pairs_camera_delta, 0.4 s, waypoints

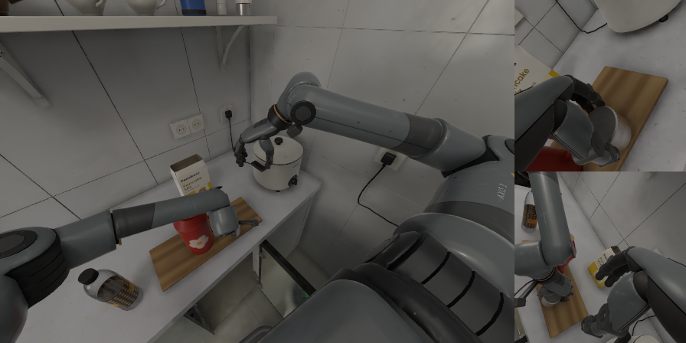R -8 -27 499, 0 75 66, -97 -16 18, 60, tips 17 8 123, 27 85 125, 6 85 124, -16 85 121. L -98 215 689, 0 75 66, 20 65 -73, 62, tips 17 -7 124, 27 -86 125, 6 -85 125, -16 -87 121. Base. Camera 679, 0 -74 -67

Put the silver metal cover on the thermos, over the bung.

R: position x=+0 y=+0 z=+0 grip=+1 thumb thumb_x=+0 thumb_y=-1 thumb_z=+0 index index_x=+0 index_y=+1 index_z=+0 middle middle_x=+0 middle_y=+0 middle_z=+0 ring ring_x=+0 ring_y=+0 ring_z=+0 | L: position x=-1 y=+4 z=+3 rotation rx=+0.1 ry=+0.0 rz=+0.0 grip=-22 thumb thumb_x=+1 thumb_y=-19 thumb_z=-1 index index_x=-1 index_y=+10 index_z=-1 middle middle_x=+0 middle_y=+7 middle_z=-1 ring ring_x=+1 ring_y=+7 ring_z=+0 | base forward=+0 left=+0 turn_left=+0.0
